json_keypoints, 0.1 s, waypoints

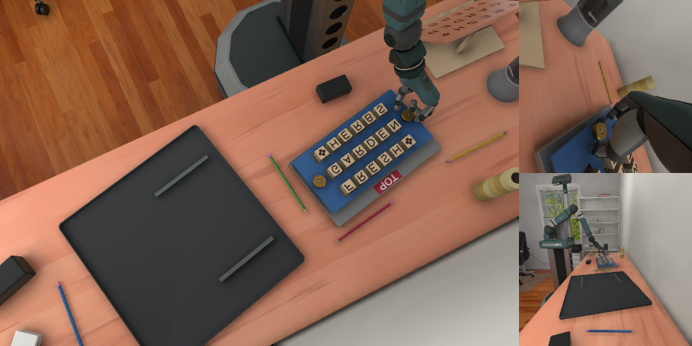R -33 552 806, 25 14 -96, -51 86 -1, 24, tips 15 20 124, 15 75 126, 7 43 74. Base. Camera 477 768 1849, -10 -22 -97, -90 44 0
{"arm": {"points": [-63.0, 536.1, 921.4, -21.5, 533.4, 806.7, -44.1, 571.3, 806.1], "thumb": [14.9, 19.9, 124.0], "index": [14.8, 74.9, 125.6], "middle": [6.7, 43.0, 73.6]}, "base": [0.0, 0.0, 0.000]}

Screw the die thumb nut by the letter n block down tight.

{"arm": {"points": [-62.6, 535.6, 912.5, -21.3, 532.8, 797.7, -43.9, 570.6, 797.2], "thumb": [15.0, 19.9, 124.1], "index": [14.8, 74.0, 125.6], "middle": [6.7, 43.0, 73.7]}, "base": [-1.0, 0.0, 0.000]}
